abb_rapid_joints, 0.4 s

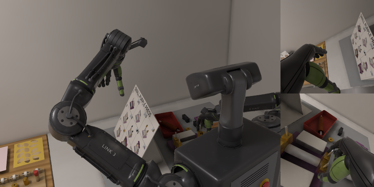R joints 81 84 -95 127 -131 53 -105, 430 -321 84, 5 21 -98, 97 -25 0, 41, tips 13 8 124, 15 84 126, 6 45 63, -10 43 56, -22 42 51. L joints 134 32 -86 91 96 -97 59, 455 118 469, 0 0 -100, -100 0 0, 96, tips 15 12 123, 21 -106 124, 4 -106 125, -13 -107 122, -28 -104 102. Torso joints 440. Base. Camera -400 550 912, 75 -48 -45, -57 -82 -8
T_ROB_R: MoveAbsJ [81.5,84.3,-95.3,126.7,-130.5,52.7,-104.9], vmax, fine, tool0;
T_ROB_R: g_MoveTo 41.0;
T_ROB_R: Set_thumb [13.5,8.4,124.2];
T_ROB_R: Set_index [14.8,84.0,125.6];
T_ROB_R: Set_middle [6.4,44.8,63.1];
T_ROB_R: Set_ring [-10.1,43.3,55.6];
T_ROB_R: Set_little [-22.0,41.9,51.1];
T_ROB_L: MoveAbsJ [134.1,32.3,-86.4,90.5,96.1,-97.4,58.8], vmax, fine, tool0;
T_ROB_L: g_MoveTo 96.0;
T_ROB_L: Set_thumb [15.0,12.0,123.1];
T_ROB_L: Set_index [21.1,-105.6,124.2];
T_ROB_L: Set_middle [4.0,-106.2,125.3];
T_ROB_L: Set_ring [-12.5,-106.9,121.5];
T_ROB_L: Set_little [-28.1,-104.4,102.2];
Set_torso [439.8];
Set_base [0.0,0.0,0.0];

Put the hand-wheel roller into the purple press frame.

T_ROB_R: MoveAbsJ [84.9,85.3,-91.6,127.9,-123.6,57.2,-108.9], vmax, fine, tool0;
T_ROB_R: g_MoveTo 40.5;
T_ROB_R: Set_thumb [14.5,8.8,124.3];
T_ROB_R: Set_index [14.7,84.5,125.6];
T_ROB_R: Set_middle [6.4,43.1,72.8];
T_ROB_R: Set_ring [-10.0,40.6,62.1];
T_ROB_R: Set_little [-21.0,39.8,57.2];
Set_base [-0.1,0.1,0.0];
